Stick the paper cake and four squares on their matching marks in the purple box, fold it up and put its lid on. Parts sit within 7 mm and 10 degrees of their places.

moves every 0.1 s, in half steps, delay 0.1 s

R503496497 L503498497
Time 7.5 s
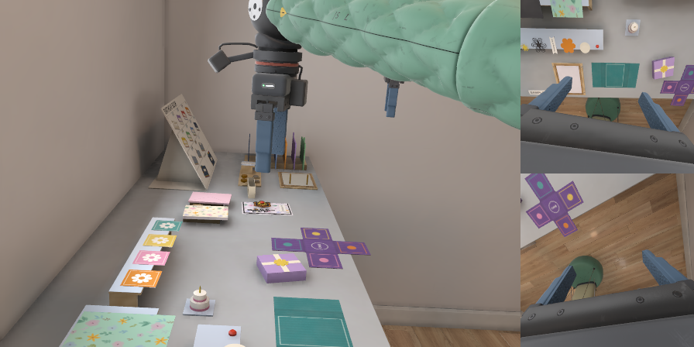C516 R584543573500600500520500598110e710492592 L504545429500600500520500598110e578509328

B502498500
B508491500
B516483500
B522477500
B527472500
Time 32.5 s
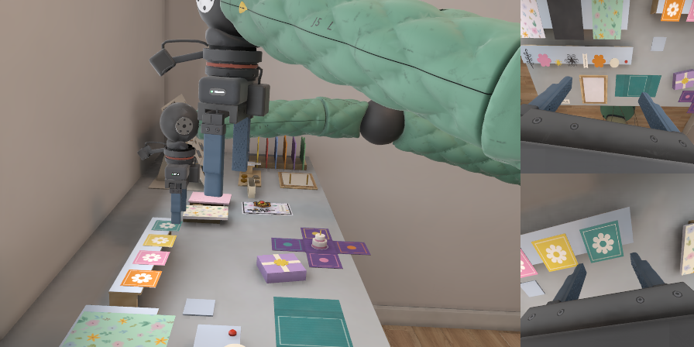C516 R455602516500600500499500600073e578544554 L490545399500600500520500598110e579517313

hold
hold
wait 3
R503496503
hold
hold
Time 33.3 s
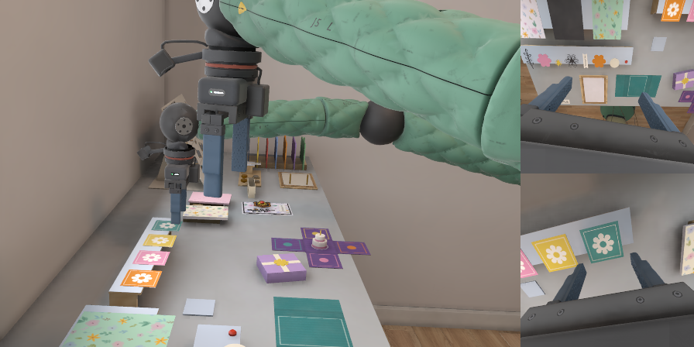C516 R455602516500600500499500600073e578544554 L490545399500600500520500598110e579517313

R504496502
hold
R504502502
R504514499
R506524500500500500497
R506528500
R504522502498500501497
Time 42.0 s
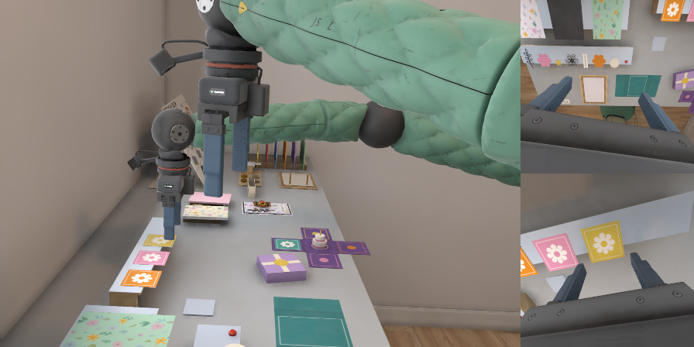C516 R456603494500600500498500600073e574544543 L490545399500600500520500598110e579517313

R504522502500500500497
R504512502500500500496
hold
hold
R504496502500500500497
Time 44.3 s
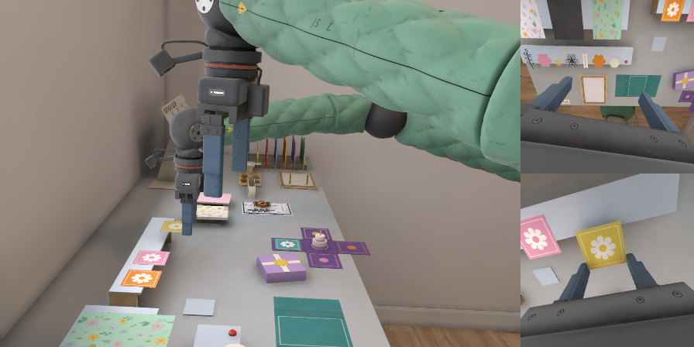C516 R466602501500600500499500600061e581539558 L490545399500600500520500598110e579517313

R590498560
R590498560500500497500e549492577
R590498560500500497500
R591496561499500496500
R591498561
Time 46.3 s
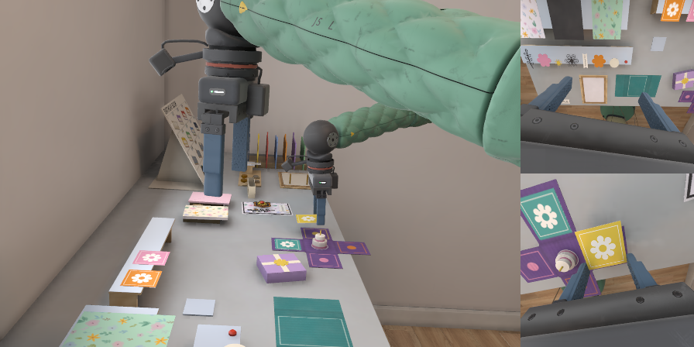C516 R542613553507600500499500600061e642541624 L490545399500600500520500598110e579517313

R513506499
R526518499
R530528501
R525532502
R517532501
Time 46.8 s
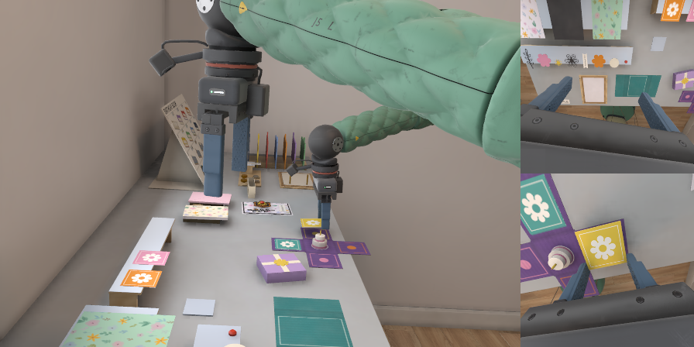C516 R545616553507600500499500600061e644543626 L490545400500600500520500598110e579517313

R507526499500500500508
R503514497
hold
R503496500
hold
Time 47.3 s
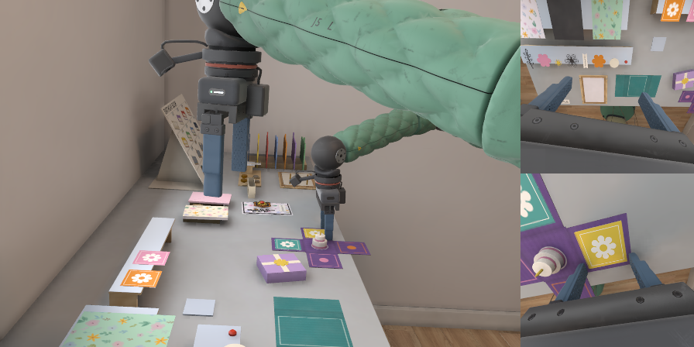C516 R547622553507600500499500600069e644545627 L490545400500600500520500598110e579517313

hold
hold
R490488498500500503490e484492490
R479482500500500506474
R472488498499500508500
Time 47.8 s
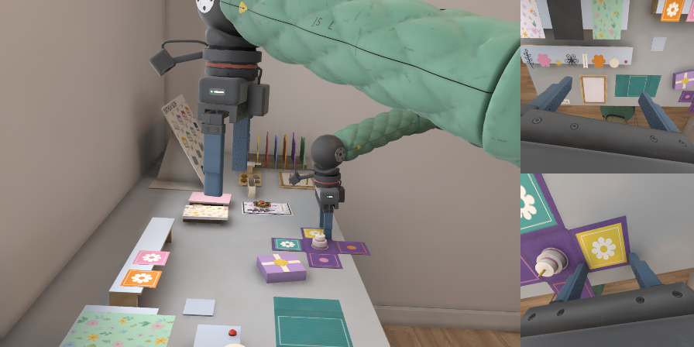C516 R546621553505600500499500600069e644545626 L490545400500600500520500598110e579517313

R472500498501498510500
R480512499
R493516501500500503500
R500510500
hold
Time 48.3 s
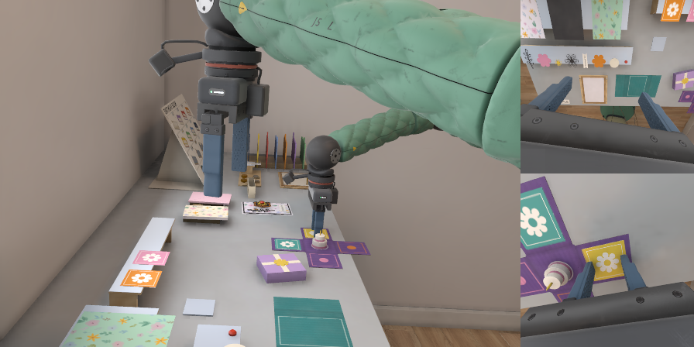C516 R541622553500600500498500600043e642545626 L490545399500600500520500598110e579517313

hold
hold
R500484497
R493460492
R477436477e469472477
R462426459e447462461
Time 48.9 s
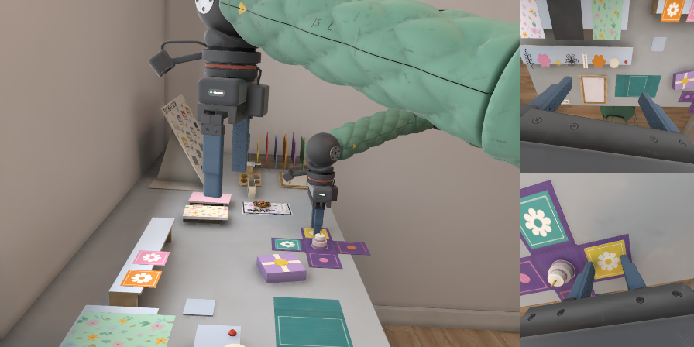C516 R540619552500600500498500600043e642544625 L489545400500600500520500598110e579517313

R447428446
R437442438500500500509
R429458432
R425470427e407486427
R424484426e407490422
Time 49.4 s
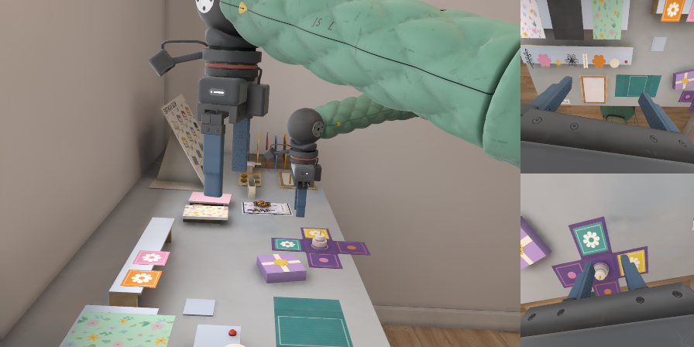C516 R525603538501600500498500600052e626535613 L490545399500600500520500598110e579517313

R424492426e412496421
R423498424
R421498425501500502509
R424500428
R424498428
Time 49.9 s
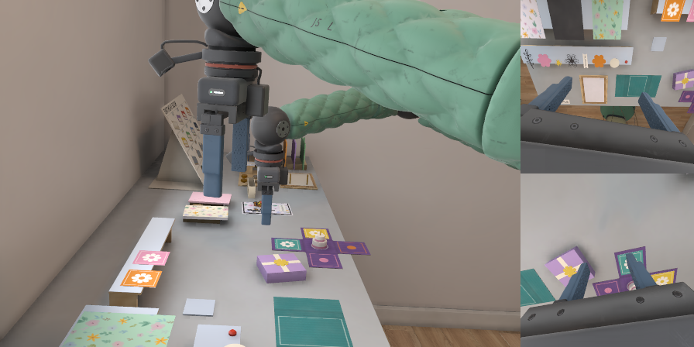C516 R503602518501600500498500600061e605533593 L489545399500600500520500598110e579517313

R423498427e424516402
R425498430e429516398
R425498427
R424498426498502501513
R424496428
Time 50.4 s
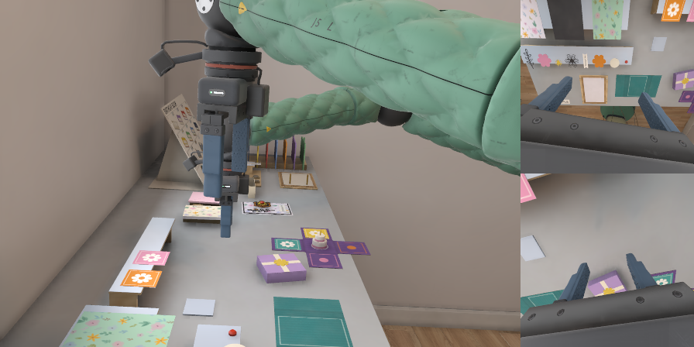C516 R482602497501600500498500600061e587535568 L490545399500600500520500598110e579517313

R423498427500500503500
R427498431
R431498433
R445498450
R463496466
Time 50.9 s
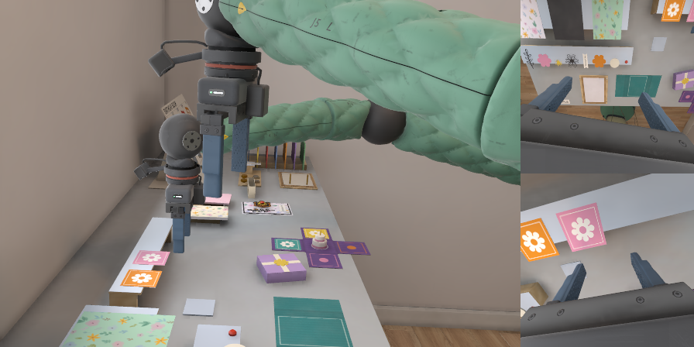C516 R461602478501600500499500600074e574542538 L489545399500600500520500598110e579517313

R482496486
hold
hold
hold
R503510500
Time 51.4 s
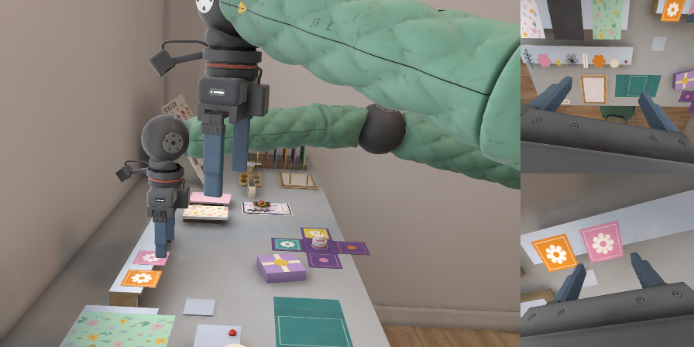C516 R456602473500600500499500600074e571544529 L490545399500600500520500598110e579517313

R504524499500500500497
R506528500
R505522503500500500497
R505510503
R504502502
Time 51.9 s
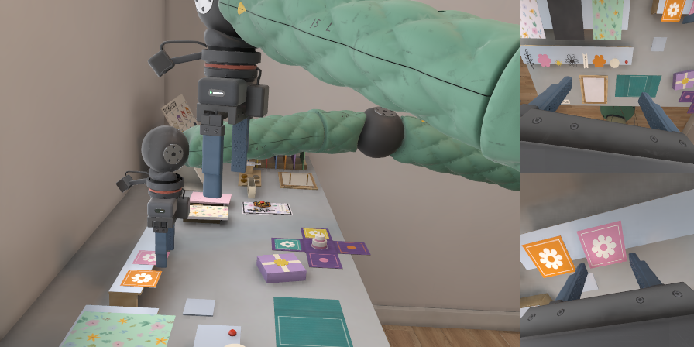C516 R456608473500600500499500600069e571547530 L489545399500600500520500598110e579517313

hold
R503498500500500500497
hold
R504496502500500500497
hold
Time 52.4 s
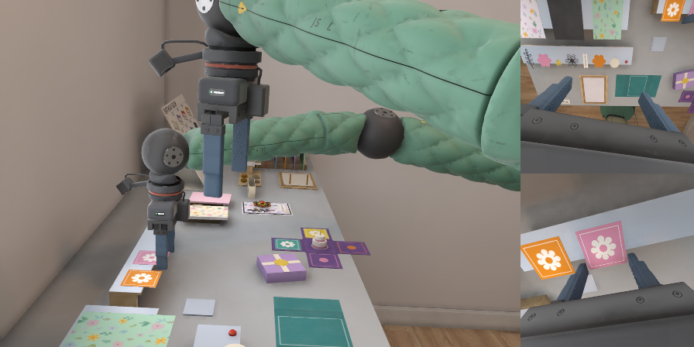C516 R456609473500600500499500600063e571547530 L490545399500600500520500598110e579517313

R503496503498500501497
hold
R504498502500500500497
hold
hold
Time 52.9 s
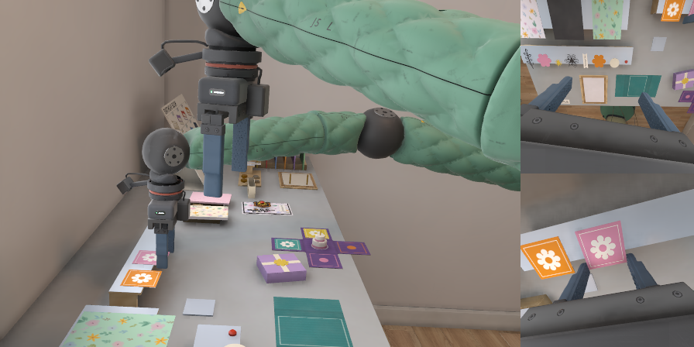C516 R456608473500600500499500600061e571547530 L490545399500600500520500598110e579517313

hold
R508478503e497500476
R519462510e499492493
R550458523e509484540
R578472538499500498500e522482579
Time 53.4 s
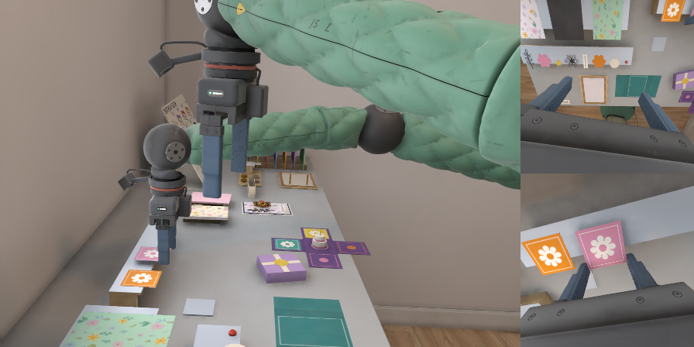C516 R458605473500600500499500600061e572544532 L489545399500600500520500598110e579517313

R592484547e529480591
R596492546500500497500
R599496546
R601498545499500496500
R602498546499500496500
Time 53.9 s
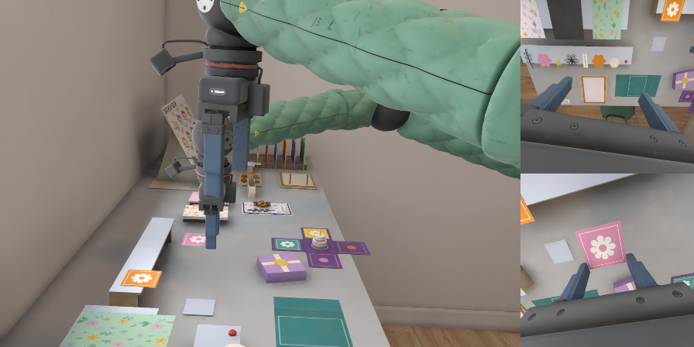C516 R481601484501600500499500600061e583535560 L490545399500600500520500598110e579517313

R602496546e543490574
R602496549500500497500
R600498548500500494500
R600504548
R599510546e550506566
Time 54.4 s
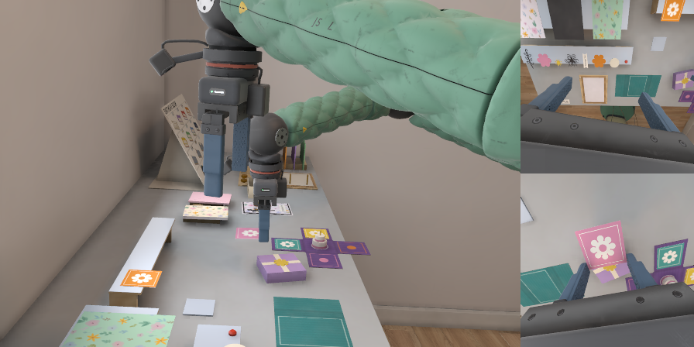C516 R507602496503600500499500600061e597531583 L490545399500600500520500598110e579517313

R599516546500500497500e550508563
R596522543499500496500e547512557
R591530543
R582534539500500497500
R567530531500500497500
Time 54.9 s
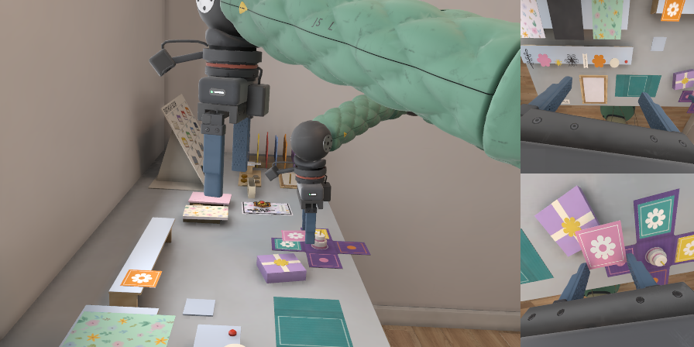C516 R532607508505600500499500600061e613532601 L490545399500600500520500598110e579517313

R545522521
R525512510500500497500
hold
hold
hold
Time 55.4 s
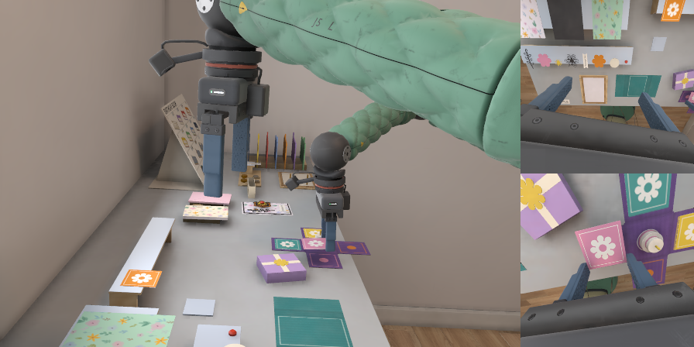C516 R542613513507600500499500600061e619535608 L490545399500600500520500598110e579517313

R515506502
R527518503500500503500
R528528502
R523532501500500503500e498516504
R514530501e494512500
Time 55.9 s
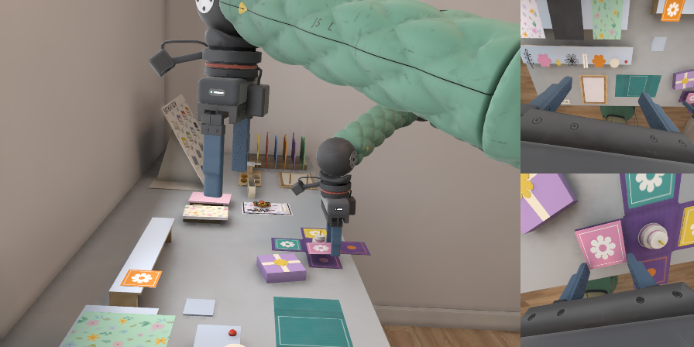C516 R546616513506600500499500600061e621537609 L490545399500600500520500598110e579517313

R507524502498500501508
R506514500500500500500
R503504500
hold
hold
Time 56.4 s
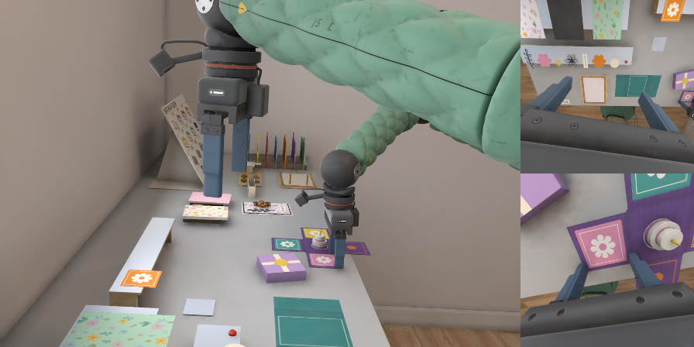C516 R548622513505600500499500600069e621538610 L490545399500600500520500598110e579517313

hold
R491488502500500503490
R480482502500500506474
R470488499499500508500
R469500501499500508500
R480512502
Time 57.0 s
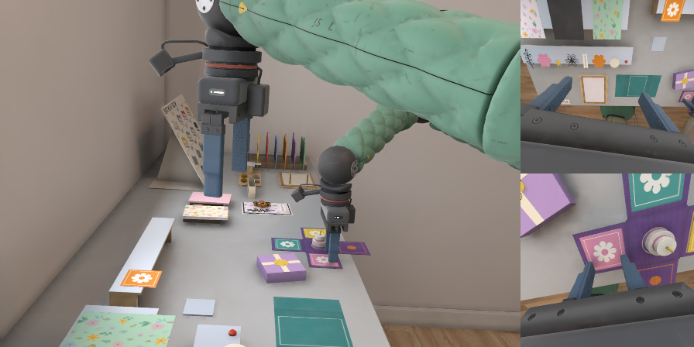C516 R544620513502600500499500600043e620538609 L490545399500600500520500598110e579517313

R496516501
R503510500
R503504500
hold
hold
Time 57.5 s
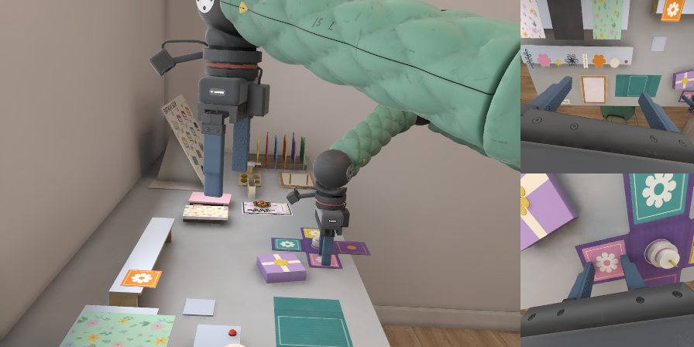C516 R541622513500600500499500600043e619539609 L490545399500600500520500598110e579517313

R499482498
R495460494e491482487
R476436481
R457426466
R440432456
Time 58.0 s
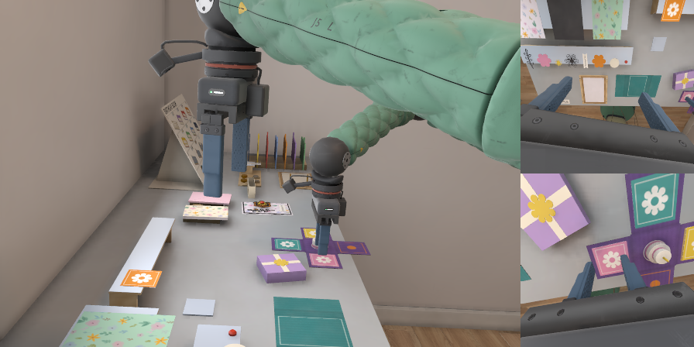C516 R537613510500600500499500600043e618535606 L490545399500600500520500598110e579517313

R431444449500500500510
R423458443e431488425
R419472441e427496417
R418484439e428506414
R415494439e428516412
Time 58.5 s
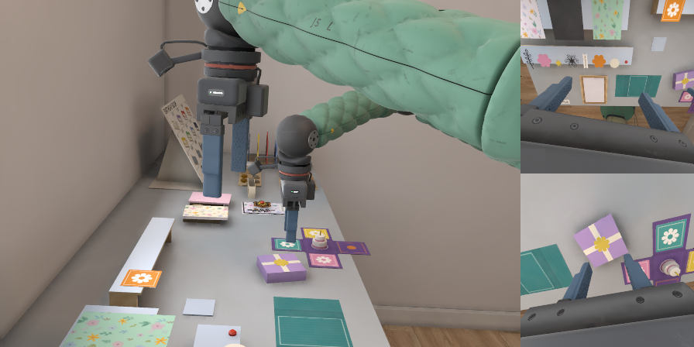C516 R516602495501600500499500600053e603529589 L489545399500600500520500598110e579517313

R415496439e430520408
R413498438500498503510e430524402
R415500439e436526399
R415498439
R415500439
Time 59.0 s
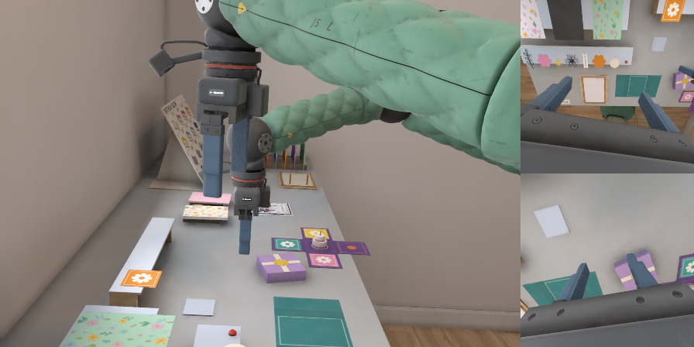C516 R493602478500600500498500600063e587532566 L489545399500600500520500598110e579517313

R413498438
R412498436
R413498438500500500511
R417498442
R421498444
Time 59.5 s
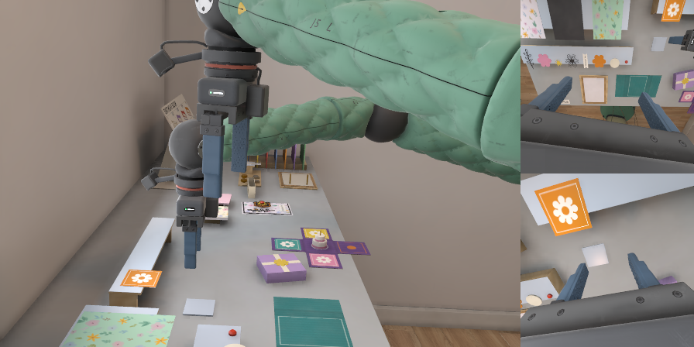C516 R469602460501600500498500600074e574539537 L489545399500600500520500598110e579517313

R439498458
R458498470
R481498490
hold
R504496505
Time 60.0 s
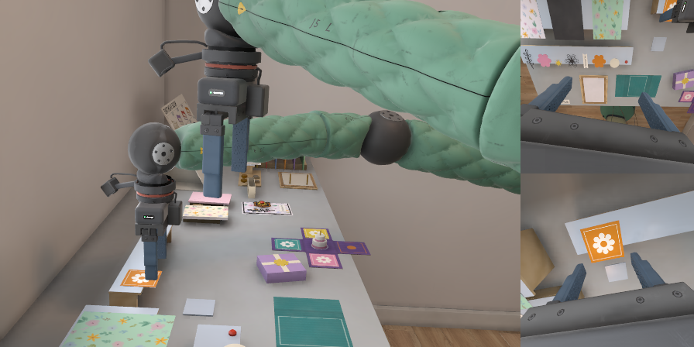C516 R456602451501600500498500600074e569546511 L490545399500600500520500598110e579517313

hold
R504500499
R504510499
R506522500500500503497
R505526503
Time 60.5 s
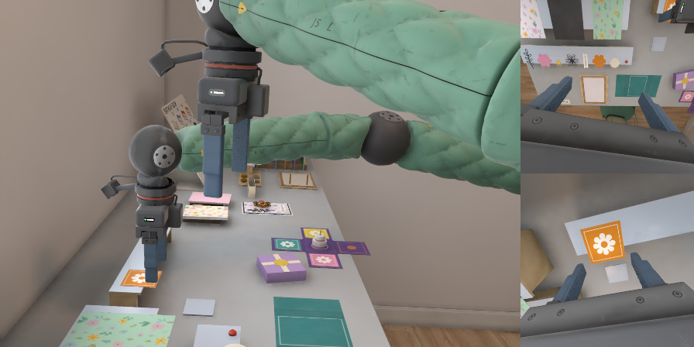C516 R456604451500600500498500600074e569547511 L490545399500600500520500598110e579517313

R505522503
R504512502500502500497
R504502502
R504496502500500500500
R504496502500500500497
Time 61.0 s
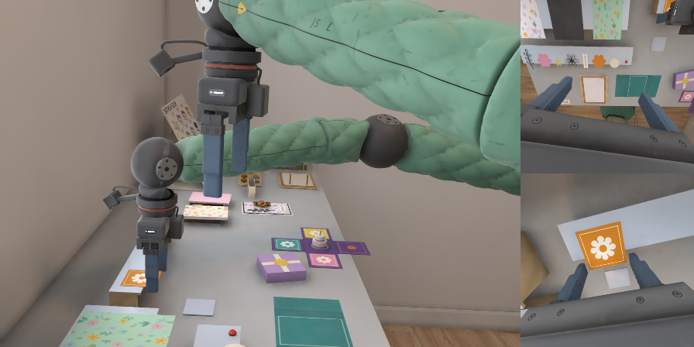C516 R456608451500600500499500600069e569549513 L490545399500600500520500598110e579517313

hold
R504498502500500500497
hold
R504496502500500500497
hold
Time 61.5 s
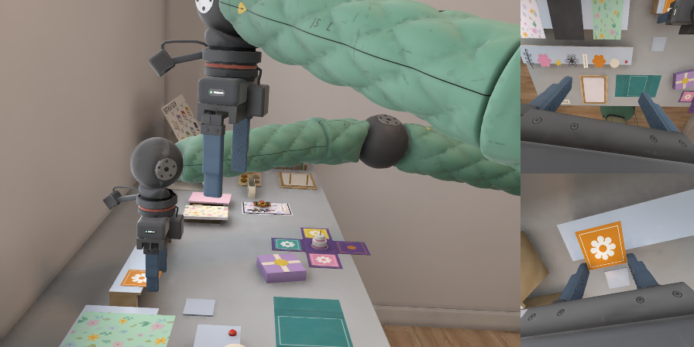C516 R456608451500600500499500600061e569549513 L490545399500600500520500598110e579517313

R504496502500500500497
hold
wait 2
R508478506
R518462514
R543460534e507474544
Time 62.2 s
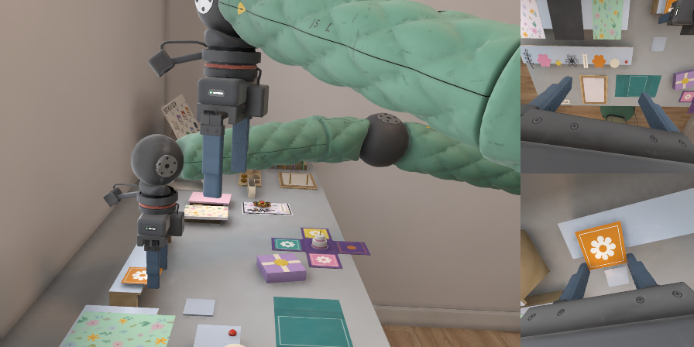C516 R457606452500600500499500600061e569548514 L489545399500600500520500598110e579517313

R566472554
R581482568499500498500
R585494569
R586498571
R585498566500500497500
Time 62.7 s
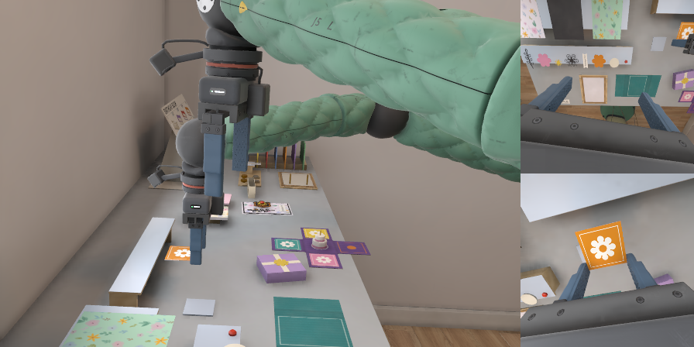C516 R475602467500600500499500600061e576537541 L490545399500600500520500598110e579517313

R585496566
R586498568500500497500e538492583
R586498571499500496500
R586496571
R585498569
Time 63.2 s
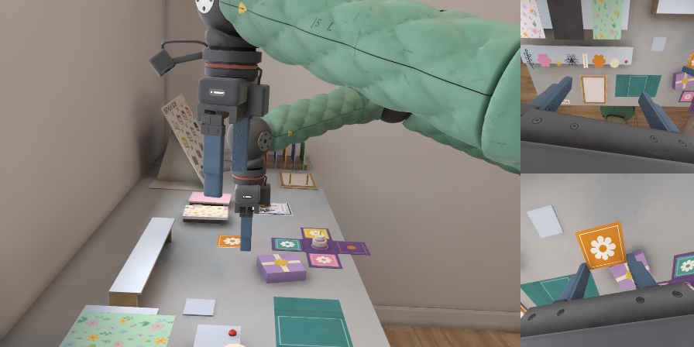C516 R498602484502600500499500600061e588532568 L490545399500600500520500598110e579517313

R585498569500500497500e548500573
R585496569
R585496569500500497500
R588498569500500497500
R586498568500500497500e557508565
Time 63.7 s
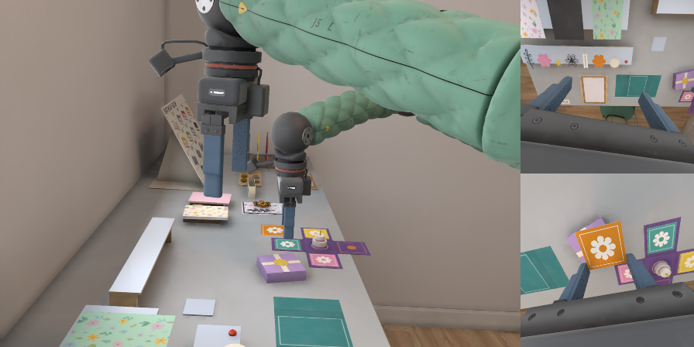C516 R520601503503600500498500600061e604531591 L490545399500600500520500598110e579517313

R583500568500500497500e560506562
R585502569500500497500e564514564
R585510569500500497500e566516560
R582516566500500497500
R577524563500500497500
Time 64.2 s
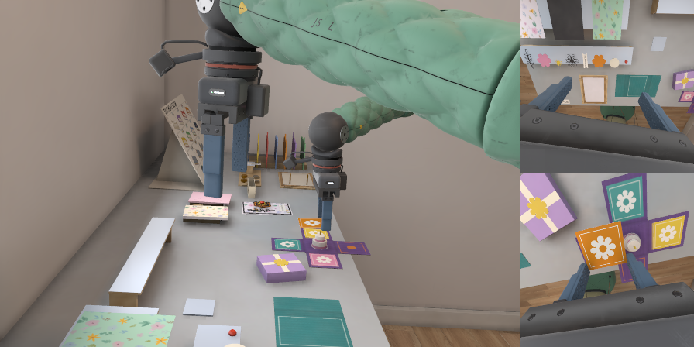C516 R542603521505600500498500600061e624532610 L490545399500600500520500598110e579517313

R573528559500500497500
R558524545
R539518529
R522510516
Re496500498
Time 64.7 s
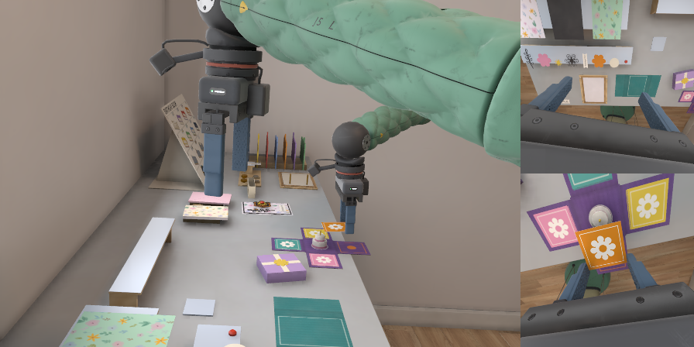C516 R557610532506600500498500600061e640538622 L490545399500600500520500598110e579517313

hold
hold
hold
hold
R520508501
R540522500
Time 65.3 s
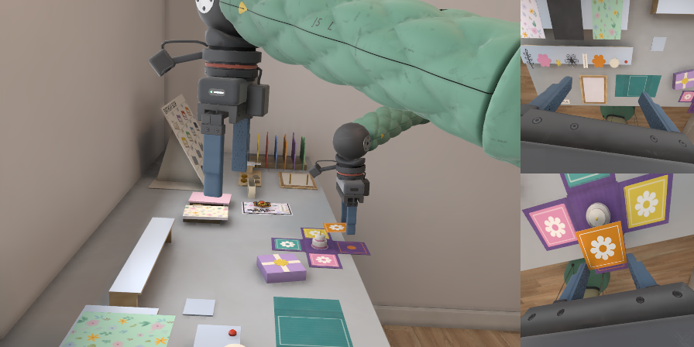C516 R557610533506600500498500600061e641537623 L490545399500600500520500598110e579517313

R551534500
R549540502
R533540501e502518506
R514534501499500498508
R506520500
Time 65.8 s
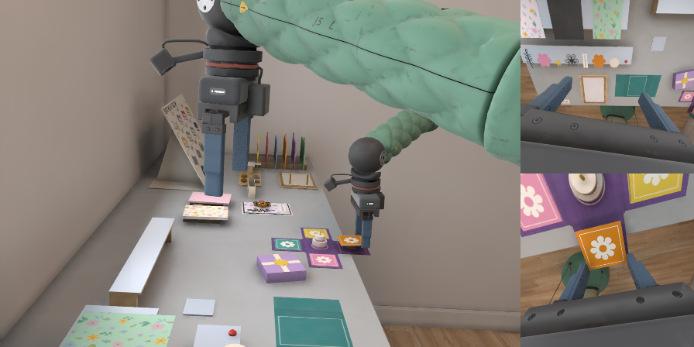C516 R567619533506600500498500600061e646542627 L490545399500600500520500598110e579517313

hold
hold
R502496499
hold
hold
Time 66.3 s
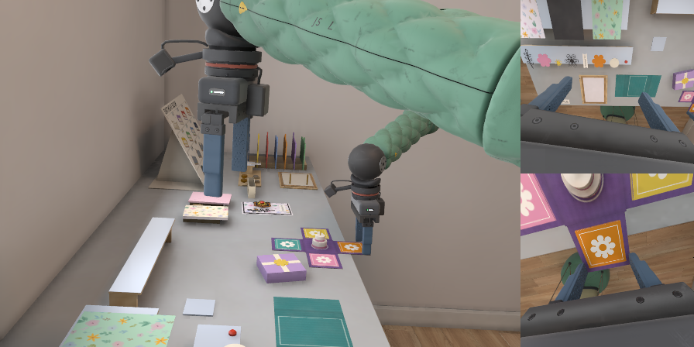C516 R568622533507600500498500600069e646543627 L490545399500600500520500598110e579517313

hold
R494488500501500502500
R483480499501500504475
R465484499501500507500
R449496500499500508500
R455504500498500507500e470502484
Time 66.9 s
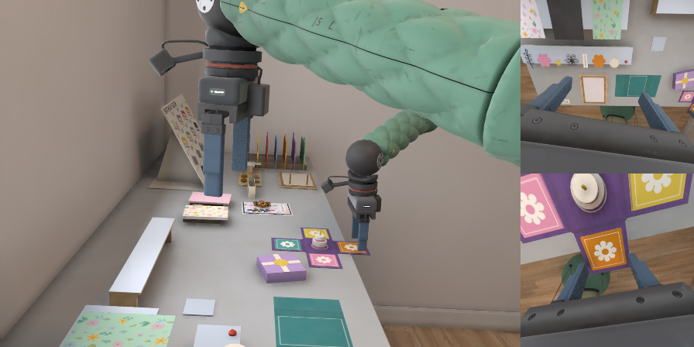C516 R563619533504600500499500600055e644542626 L490545399500600500520500598110e579517313

R470508499500500506500
R489512499
R500514500
hold
R501504502
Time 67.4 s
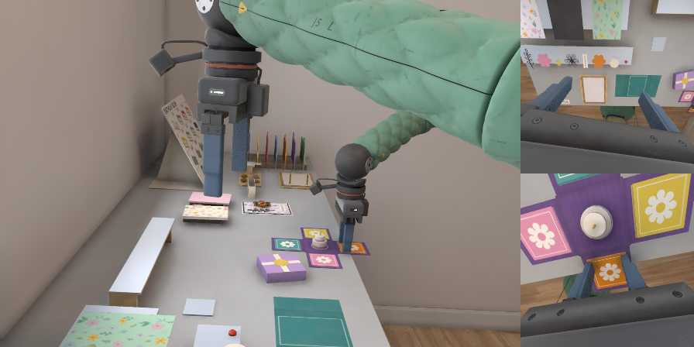C516 R556622533500600500498500600044e640543624 L490545399500600500520500598110e579517313

hold
hold
R501480502499500498500
R500456503497502497500 L504498505
R496438511491506489500 L513504524501506502500
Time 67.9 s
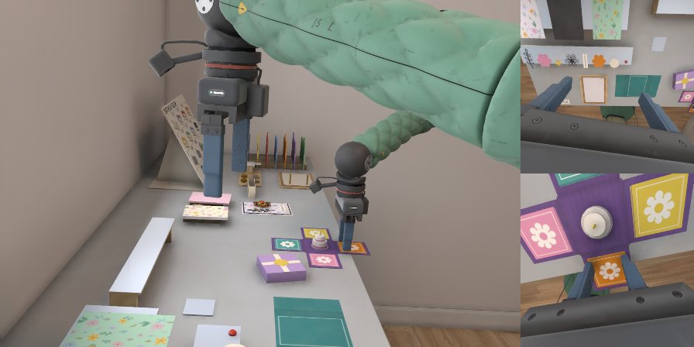C516 R556620533501600499499501600044e641543624 L489545399500600500520500598110e579517313

R495438518484510482511e503492500 L523512544503514503491
R491452524480514477500e496502498 L531524569503520503500
R489468523479518476500e490512498 L538532586505524503500
R487476525479520473500e487516498 L542536596505526503500
R487478525479520473512e486514496 L545536596507528505489
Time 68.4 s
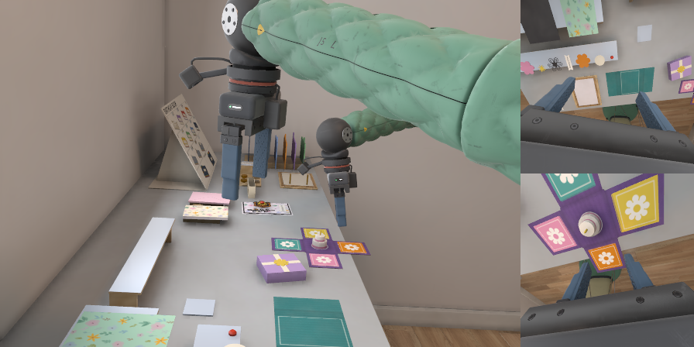C516 R553608538518597483512515598055e643542625 L496551416498600503535498593101e576518316

R489478523480522475500 L545536596507528505500
R492478521485522476500 L545534594507528505500e469510543
R490476519485522476500 L545536596507528505500e467508547
R489478521483524475510 L545536596507528505488e464514550
R487480519485526476500 L543536595507526505500e462516554
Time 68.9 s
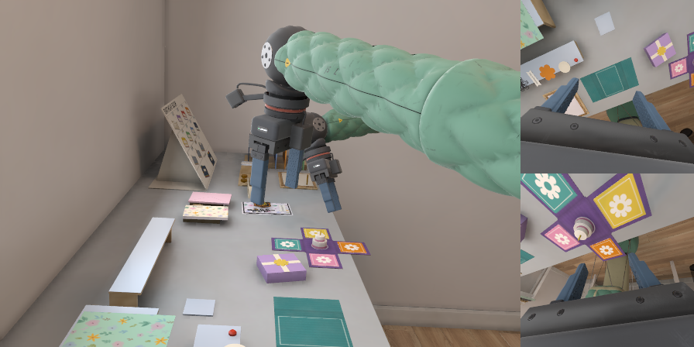C516 R550602544534586462537526589076e643545626 L508562442495599509559496581080e570520324

R487480519486526475500 L545538596505528503500e464516559
R488478516486526478500 L544534592505528503500e465516560
R488478516486526478509 L545536594507528505489e463520564
R489482515486528478500 L543536595507528505500e462524566
R489486512486528478500 L543536595507528505500e463522570
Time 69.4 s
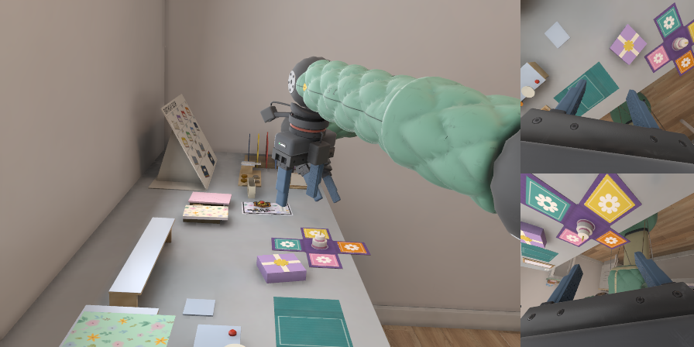C516 R545597550539569439566525571086e643548627 L520573471494599516579495561067e560523341

R491494511487528479500 L544536592507528505500e466524570
R492498509487530479509 L546536595507528505488e467524577
R495506504486530481500 L546536595507528505500e468528579
R496510501487530482500 L543534595507528505500e469530580
R497514503487530482500 L542536593507528505500e471534582
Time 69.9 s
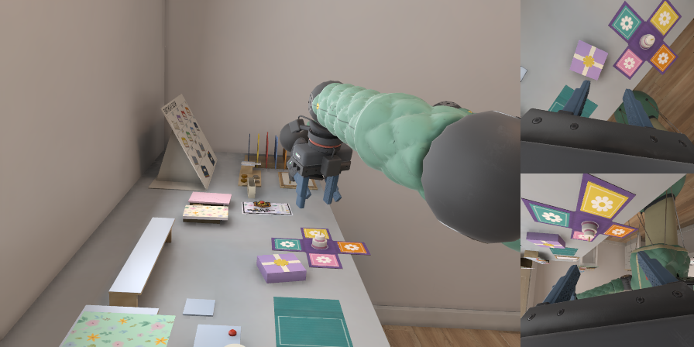C516 R543598553533555423584519550095e646552629 L530583495495598521591496540055e554526356

R496516501487530482508 L542538593507528505488e473534585
R497518500485530483500 L539544590507528505500e476538585
R497518500485532483500 L532552589507528505500e477544586
R496518501485532483500 L520558581507526505500e479552579
R496518501487532485507 L514560570507524505492e481556572
